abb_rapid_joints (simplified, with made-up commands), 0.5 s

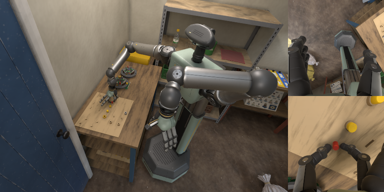R joints 69 69 -99 95 -59 -11 115, 453 -449 33, 5 0 -100, 100 -4 5, 20, tips 0 -20 145, 23 102 129, 0 17 147, -23 102 129. L joints 155 32 -138 101 -78 49 -129, 494 265 508, 0 0 -100, 0 -100 0, 126, tips 0 76 145, 23 -74 147, 0 -74 147, -23 -74 147. Torso joints 844. Base. Camera 809 546 1135, -42 -58 -70, -85 52 8
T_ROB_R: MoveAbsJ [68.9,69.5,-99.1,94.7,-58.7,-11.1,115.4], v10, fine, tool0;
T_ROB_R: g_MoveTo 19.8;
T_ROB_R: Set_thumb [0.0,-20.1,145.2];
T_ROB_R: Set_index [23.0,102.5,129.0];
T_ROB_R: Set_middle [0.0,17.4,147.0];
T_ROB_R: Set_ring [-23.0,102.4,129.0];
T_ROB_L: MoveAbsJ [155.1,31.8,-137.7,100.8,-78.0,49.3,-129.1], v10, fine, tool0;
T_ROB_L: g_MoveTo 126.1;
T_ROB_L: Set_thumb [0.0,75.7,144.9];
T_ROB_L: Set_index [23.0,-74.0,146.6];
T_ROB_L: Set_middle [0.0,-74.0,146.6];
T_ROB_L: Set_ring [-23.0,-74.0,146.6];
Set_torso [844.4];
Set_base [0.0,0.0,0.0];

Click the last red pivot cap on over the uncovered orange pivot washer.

T_ROB_R: g_MoveTo 0.0;
T_ROB_R: Set_thumb [0.0,-12.6,143.9];
T_ROB_R: Set_index [23.0,101.6,130.0];
T_ROB_R: Set_middle [0.0,7.9,144.5];
T_ROB_R: Set_ring [-23.0,101.8,129.5];
